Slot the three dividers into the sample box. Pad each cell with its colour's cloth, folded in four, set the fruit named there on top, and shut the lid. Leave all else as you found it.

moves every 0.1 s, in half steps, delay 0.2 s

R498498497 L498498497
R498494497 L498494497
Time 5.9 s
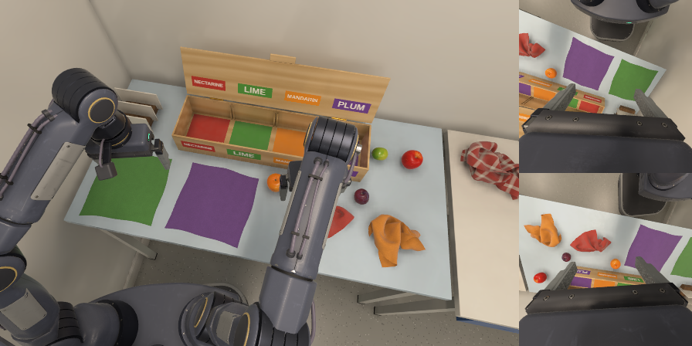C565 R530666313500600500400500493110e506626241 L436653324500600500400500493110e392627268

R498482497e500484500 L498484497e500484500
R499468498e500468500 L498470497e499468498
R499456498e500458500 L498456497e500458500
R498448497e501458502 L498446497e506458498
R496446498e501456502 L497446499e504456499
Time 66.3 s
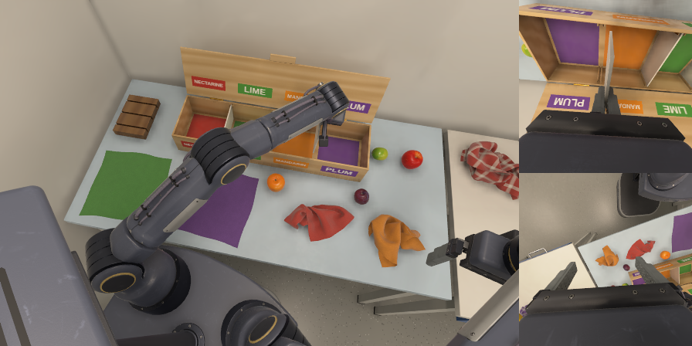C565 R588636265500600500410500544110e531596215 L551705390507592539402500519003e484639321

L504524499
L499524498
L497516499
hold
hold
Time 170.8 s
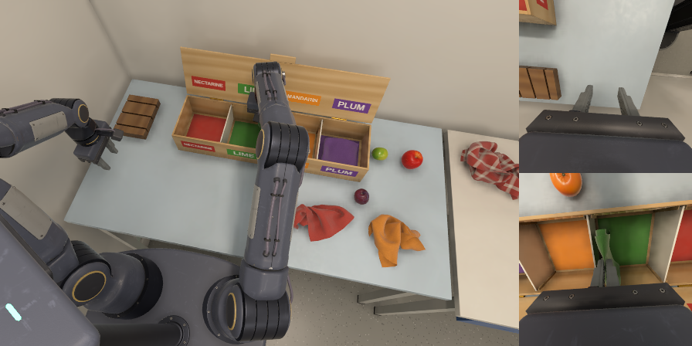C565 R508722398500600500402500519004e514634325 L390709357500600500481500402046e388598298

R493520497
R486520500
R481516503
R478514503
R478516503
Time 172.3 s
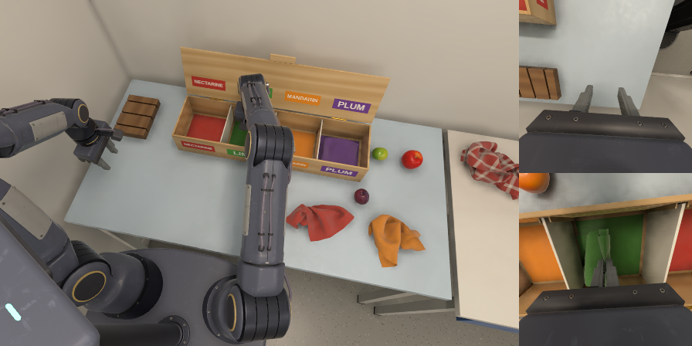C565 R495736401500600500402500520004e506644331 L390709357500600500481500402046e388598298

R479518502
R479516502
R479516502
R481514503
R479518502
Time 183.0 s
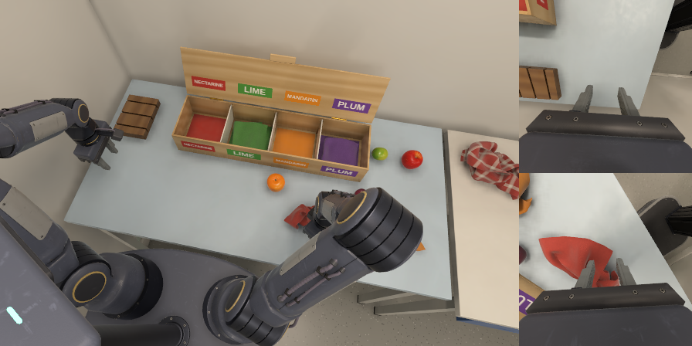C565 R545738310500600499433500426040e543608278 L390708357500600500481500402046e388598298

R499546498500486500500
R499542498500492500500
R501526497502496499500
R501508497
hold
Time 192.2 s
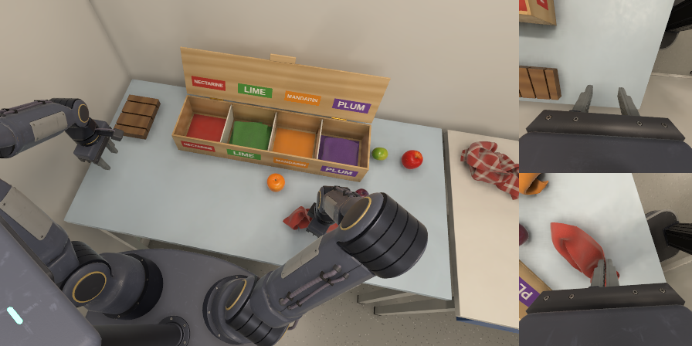C565 R546731313500600499443499418003e542605272 L390708357500600500481500402046e388598298

R502446506501498502500
R501442504501494502500
R499440503500494500500
R499440506500494500500
R499440506500496500500
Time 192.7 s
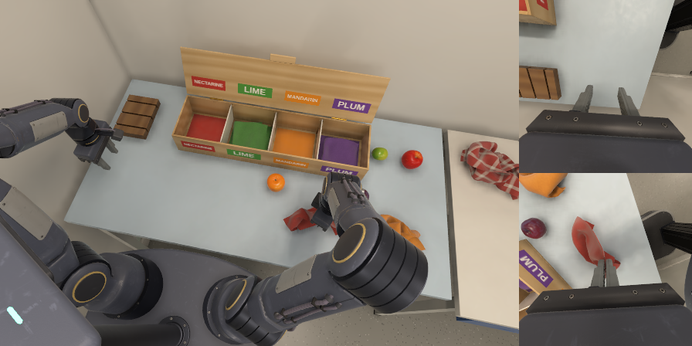C565 R547717315499600500445499417003e537601261 L390708357500600500481500402046e388598298

R501440504500496500500
R498440504500494500500
R498440504
R498444504500496500500
R498442504500494500500
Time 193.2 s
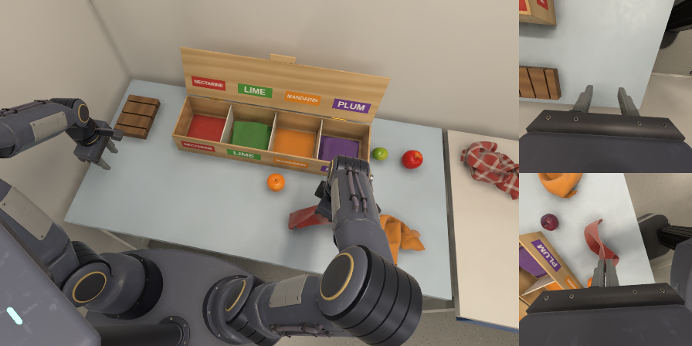C565 R547701317500600500449500414003e532598252 L390708357500600500481500402046e388598298

R498446504
R498448504500496500500
R496450505498494501500
R496450505498494501500
R496454505500496500500
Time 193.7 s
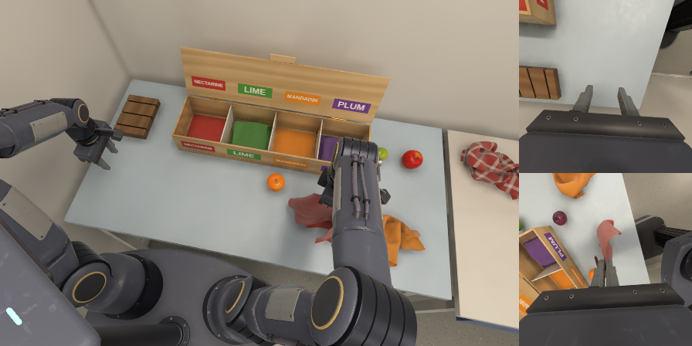C565 R546686318500600500452499412003e530597248 L390708357500600500481500402046e388598298

R496458505500496500500
R492460506500494500500
R484460508500492500500
R473460511500490500500
R465462512500490500500
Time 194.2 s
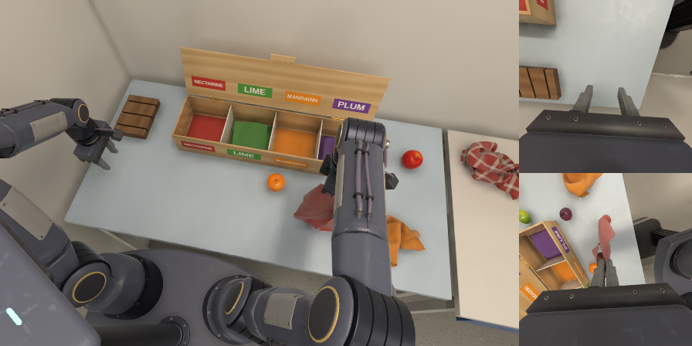C565 R545674320499600499457499410003e529597246 L390708357500600500481500402046e388598298

R456462513500490500500
R450464515500492500500
R448468516500492500500
R446472517500490500500
R445478515501490502500
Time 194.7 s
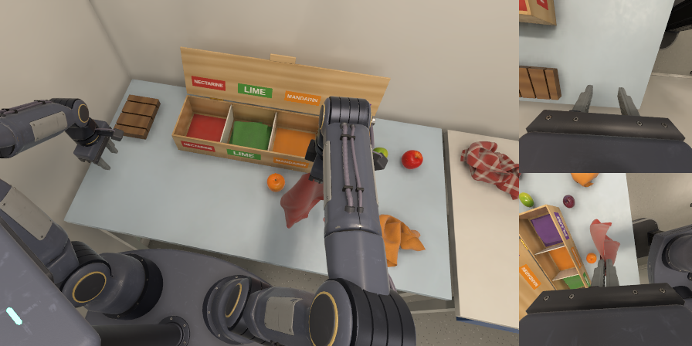C565 R534664324500600499465499406003e530597247 L390708357500600500481500402046e388598298

R447486514501492502500
R450492515500494500500
R450496515500494500500
R451498514
R452500511501496502500
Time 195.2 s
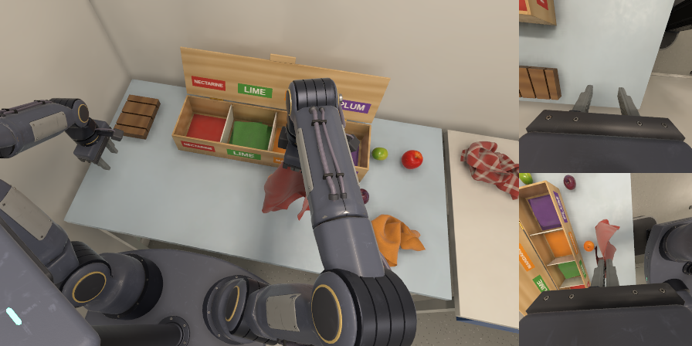C565 R520660329500600499472499404003e531598253 L390708357500600500481500402046e388598298

R452500511
R450500512500496500500
R451500514
R450500515500498500500
R449500513501496502500
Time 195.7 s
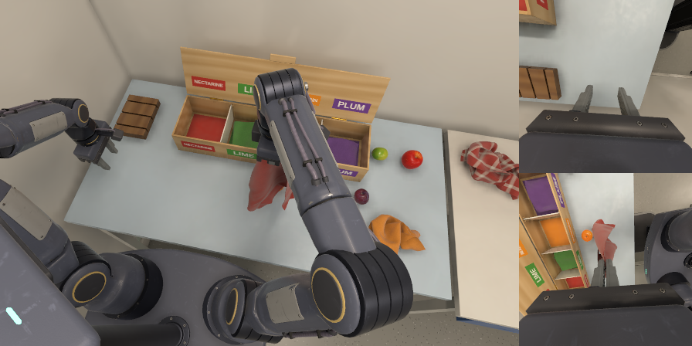C565 R506660333500600499475499403003e531598260 L390708357500600500481500402046e388598298

R447502511
R449502510
R455502511500498500500
R458502509500496500500
R460502508
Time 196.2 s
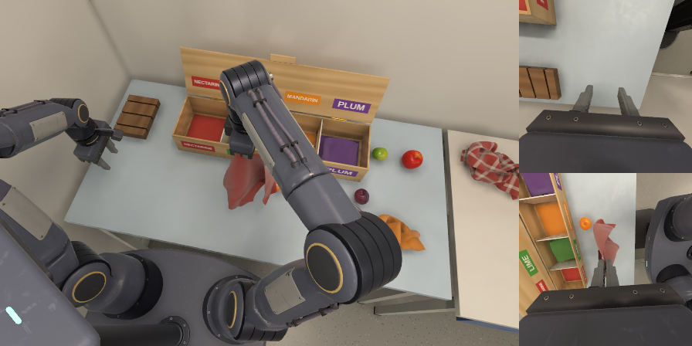C565 R493661337499600499477499403003e529599269 L390709357500600500481500402046e388598298

R462502509
R468502507501498502500
R472504505
R473502504500498500500
R476502504
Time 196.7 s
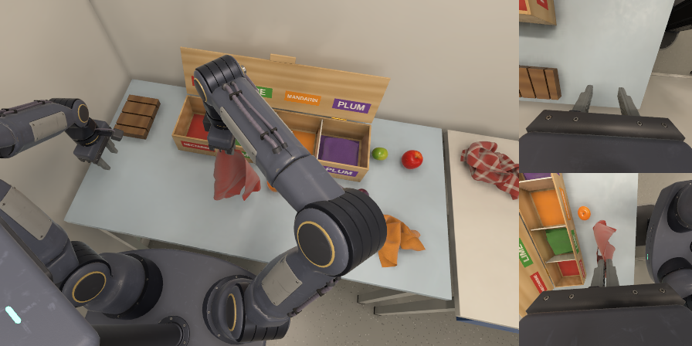C565 R483662340499600499479499402003e527599275 L390709357500600500481500402046e388598298

R482502502
R490500500
hold
hold
hold
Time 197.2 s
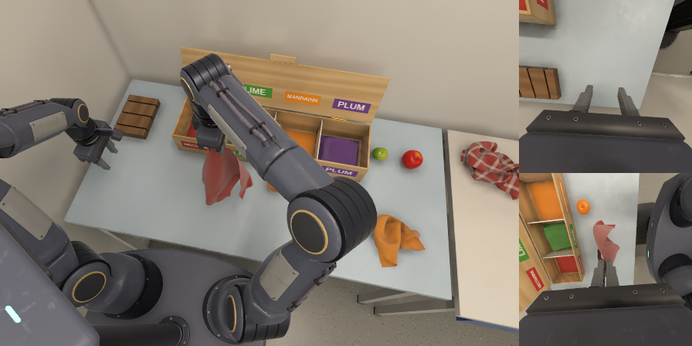C565 R478663341499600499480499402003e525600279 L390709357500600500481500402046e388598298

hold
hold
hold
hold
hold
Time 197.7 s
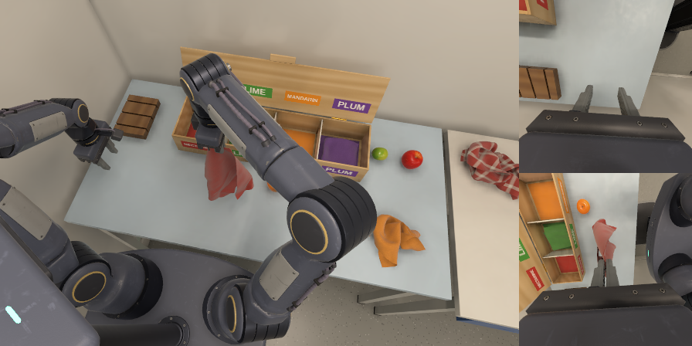C565 R478663341499600499480499402003e525600278 L390709357500600500481500402046e388598298

hold
hold
hold
hold
hold
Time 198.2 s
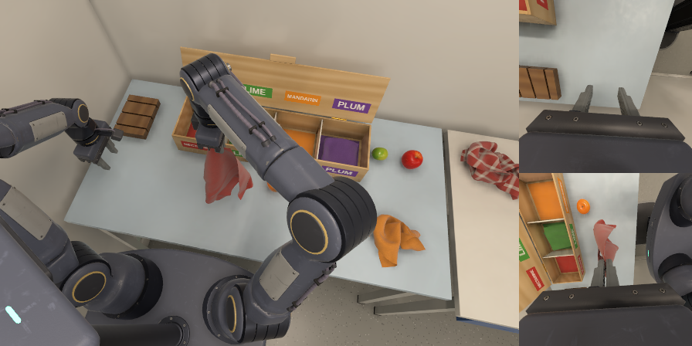C565 R478663341499600499480499402003e525600278 L390709357500600500481500402046e388598298

hold
hold
hold
hold
hold
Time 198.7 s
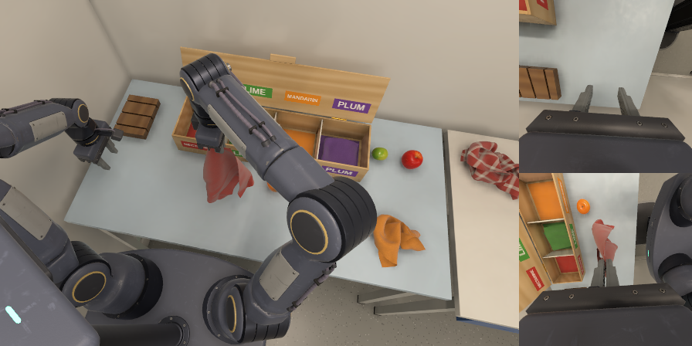C565 R478663341499600499480499402003e525600278 L390709357500600500481500402046e388598298

hold
hold
hold
hold
hold
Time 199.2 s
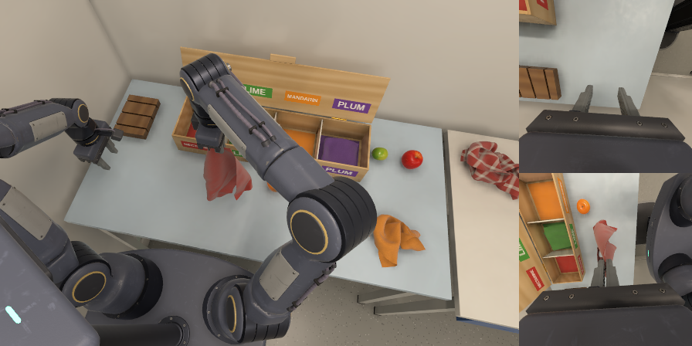C565 R478663341499600499480499402003e525600278 L390709357500600500481500402046e388598298

hold
hold
hold
hold
hold
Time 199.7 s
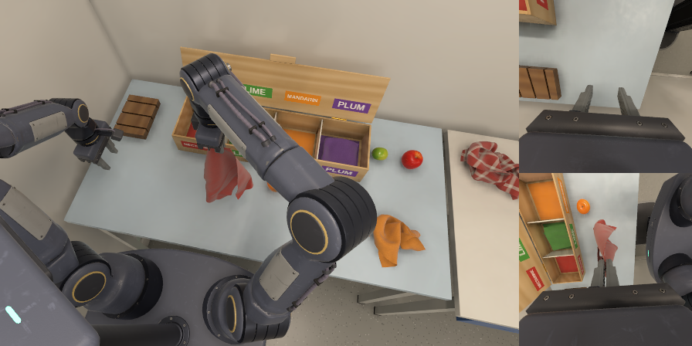C565 R478663341499600499480499402003e525600278 L390709357500600500481500402046e388598298

hold
hold
hold
hold
hold
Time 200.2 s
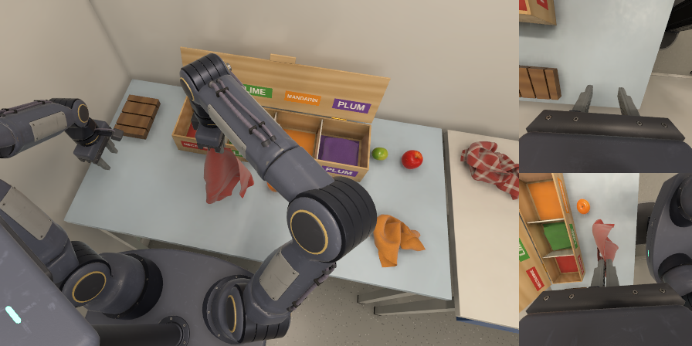C565 R478663341499600499480499402003e525600278 L390709357500600500481500402046e388598298

hold
hold
hold
hold
hold
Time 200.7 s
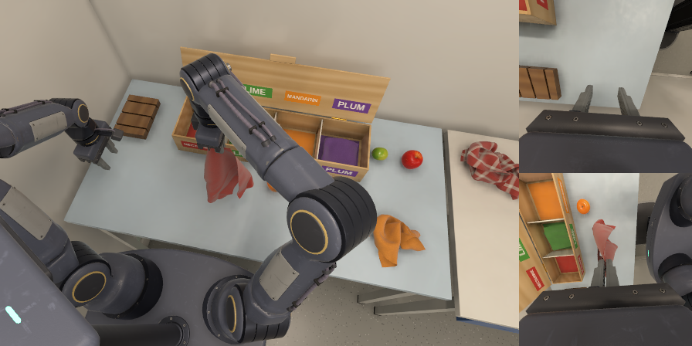C565 R478663341499600499480499402003e525600278 L390709357500600500481500402046e388598298

hold
hold
hold
hold
R502500499500504500500 L510500493498500494500
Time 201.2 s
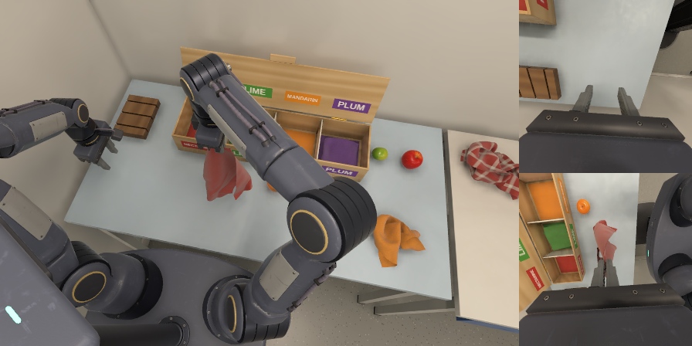C565 R478663341499600499480499402003e525600278 L390709357500600500481500402046e388598298

R502498499500508500500 L520500491497500488500
R503498498500514500500 L530500487497500481500
R503496498502518499500 L538500484495498475500
R504496495502520499500 L547500480494500470500
R505498497500524500500 L553500479494500466500
